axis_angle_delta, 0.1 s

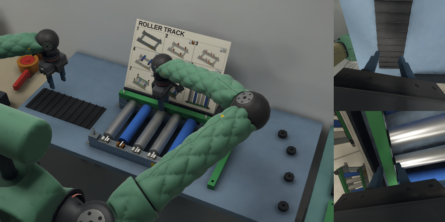R 785 -90 92, 0 -1 -100, -100 -1 0, 36. L 657 339 160, 0 0 -100, 98 -19 0, 51. Base. Camera -390 -682 1322, 65 32 -69, 43 -90 -1

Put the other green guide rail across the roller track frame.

right position: -0.1 -0.1 1.5
left position: 0.0 0.0 0.0
base: 0.0 0.0 0.0
